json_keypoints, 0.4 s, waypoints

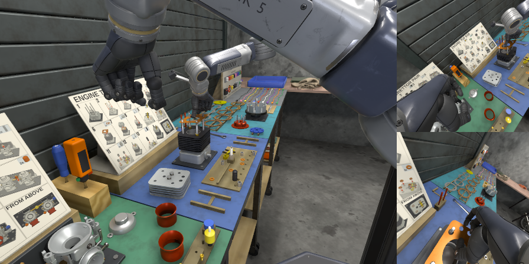R 610 -68 171, 17 3 -98, 9 -100 -1, 19, tips 17 23 107, 17 71 108, 7 45 63, -10 43 56, -22 42 51. L 461 439 356, -6 -17 -98, -94 35 0, 8, tips 17 -30 106, 18 -63 108, 7 -43 74, -10 -40 66, -21 -39 59. Base. Camera 231 735 457, 39 -84 -37, -91 -41 -4
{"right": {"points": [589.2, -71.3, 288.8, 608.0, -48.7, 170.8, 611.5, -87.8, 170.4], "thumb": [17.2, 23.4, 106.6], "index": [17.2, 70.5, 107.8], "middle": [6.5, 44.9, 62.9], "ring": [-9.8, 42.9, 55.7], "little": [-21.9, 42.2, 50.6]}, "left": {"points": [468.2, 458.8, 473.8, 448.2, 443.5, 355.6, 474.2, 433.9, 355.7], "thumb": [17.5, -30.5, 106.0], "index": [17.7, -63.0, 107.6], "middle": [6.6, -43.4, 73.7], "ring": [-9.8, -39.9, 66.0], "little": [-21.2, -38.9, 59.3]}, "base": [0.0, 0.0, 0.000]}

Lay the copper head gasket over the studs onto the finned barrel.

{"right": {"points": [588.5, -71.4, 274.7, 608.7, -56.0, 156.8, 610.9, -80.6, 156.5], "thumb": [17.1, 33.4, 103.6], "index": [18.2, 61.5, 103.8], "ring": [-10.1, 42.6, 55.9], "little": [-21.6, 42.3, 50.5]}, "left": {"points": [467.9, 458.6, 473.8, 447.7, 443.7, 355.6, 473.7, 434.0, 355.6], "thumb": [17.4, -30.4, 106.0], "index": [18.5, -63.3, 107.8], "ring": [-9.8, -40.0, 66.1], "little": [-21.0, -39.0, 58.9]}, "base": [0.2, -0.2, 0.000]}
